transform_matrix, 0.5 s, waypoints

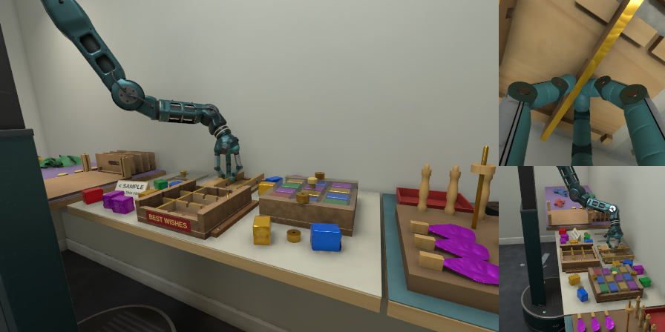R 397 -328 41, 0 0 -100, 3 100 0, 3, tips 0 -15 153, 6 3 149, -6 3 151. Base. Camera -318 -777 261, 87 44 -21, 44 -90 -4
matrix: -1.000 0.026 -0.002 0.397 0.026 1.000 0.000 -0.328 0.002 0.000 -1.000 0.041; gripper: 0.003; thumb: 0.000 -0.015 0.153; index: 0.006 0.003 0.149; middle: -0.006 0.003 0.151
base: 0.000 0.000 0.000

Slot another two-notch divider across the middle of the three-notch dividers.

matrix: -1.000 0.026 -0.001 0.356 0.026 1.000 -0.001 -0.337 0.001 -0.001 -1.000 0.091; gripper: 0.015; thumb: 0.000 0.009 0.139; index: -0.015 -0.009 0.134; middle: 0.019 -0.011 0.131
